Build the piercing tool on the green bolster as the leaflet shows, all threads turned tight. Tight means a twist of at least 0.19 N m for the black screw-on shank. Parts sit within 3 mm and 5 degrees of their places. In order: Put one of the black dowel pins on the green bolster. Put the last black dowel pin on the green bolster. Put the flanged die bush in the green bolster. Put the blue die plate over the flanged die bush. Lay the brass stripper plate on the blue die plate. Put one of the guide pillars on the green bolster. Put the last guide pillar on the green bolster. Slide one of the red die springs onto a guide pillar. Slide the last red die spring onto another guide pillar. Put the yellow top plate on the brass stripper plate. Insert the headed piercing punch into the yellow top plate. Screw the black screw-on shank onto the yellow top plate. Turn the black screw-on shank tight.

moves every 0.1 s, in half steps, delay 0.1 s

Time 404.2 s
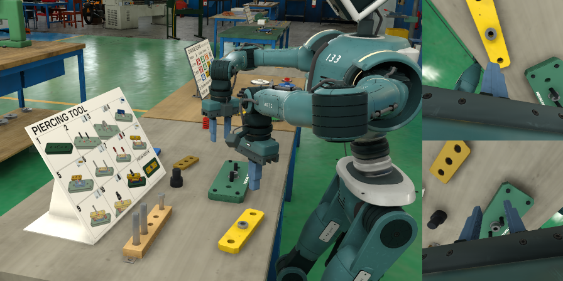C520 R507620578502600497589500546049e536566649 L532619491501600500446500584000e556551421

R419522534487526494500
R411524537487530494506
R410524539486530496500
R409522536486530498506
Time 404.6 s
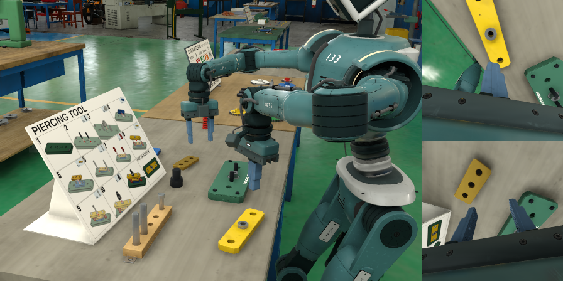C520 R492625585505599488595499530056e537569649 L532619491501600500446500584000e556551421

R408522538486530498500
R408522538486530498506
R407522537485530500500
R407522535485530500506
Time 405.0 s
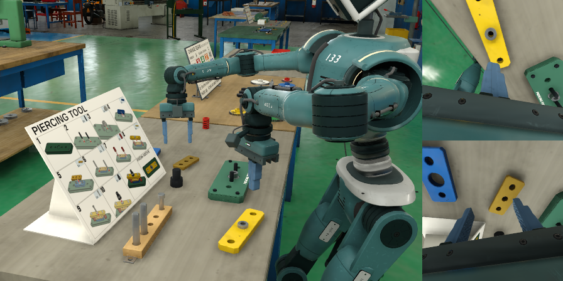C520 R472629592503597476600499509068e534572646 L532619491501600500446500584000e556551421

R410522534486530502500
R417520533488528503500
R436514526490522502500
R458510516495514502500
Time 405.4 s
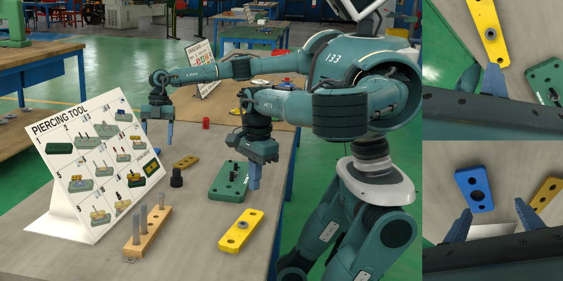C520 R456633599497594467599499489074e530575638 L532619491501600500446500584000e556551421

R478504505
R493500501499502502503
hold
R500500500
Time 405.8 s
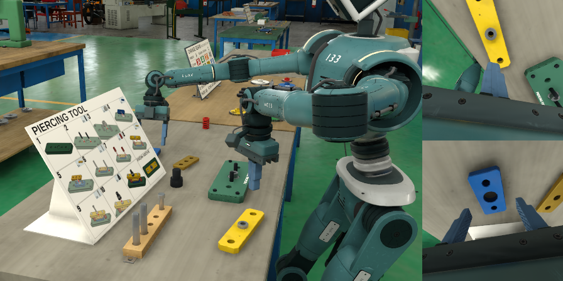C520 R453634600495594466599500486077e529575636 L532619491501600500446500584000e556551421

hold
hold
hold
R499510497
R499524497500498500488
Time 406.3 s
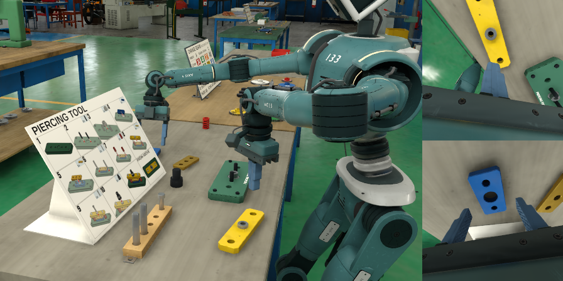C520 R453634600495594466599500486077e529575635 L532619491501600500446500584000e556551421

R497538497
R497542497501500498485
R499534497
R501522498500500500500
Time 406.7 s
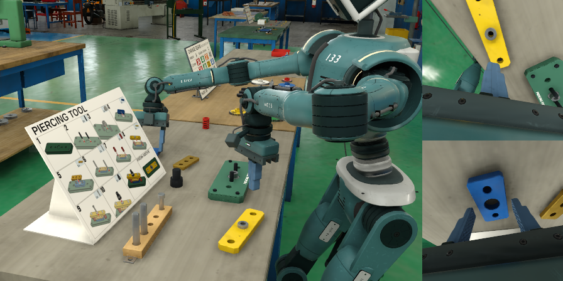C520 R453641599496594466599499487062e528578632 L532619491501600500446500584000e556551421

hold
hold
hold
R499500502500500500460
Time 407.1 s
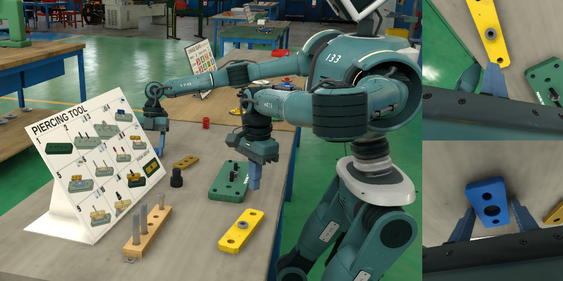C520 R453643599496594466599500487062e528579632 L532619491501600500446500584000e556551421

R499500502500500500460
R500500500500500500460
R501500498500500500490
R501500498500500500490
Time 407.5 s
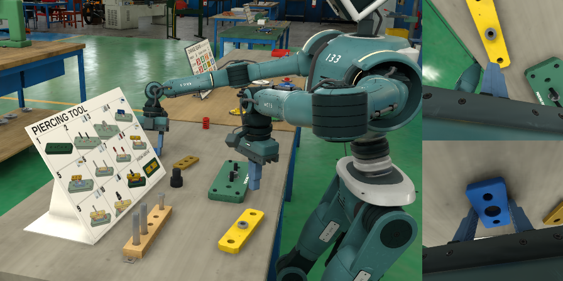C520 R453643599496594466599500487052e528579632 L532619491501600500446500584000e556551421

R501500498500500500490
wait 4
R500490500
R502476496
R513454486
R531436475
R550428461500502500500
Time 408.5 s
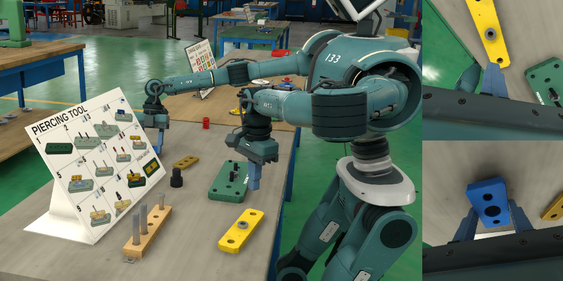C520 R455637597496594466599500487052e530576637 L531619491501600500446500584000e556551421

R562428449500504500500
R570432442500504500500
R574438439498504499500
R576452438498504499500e516480527
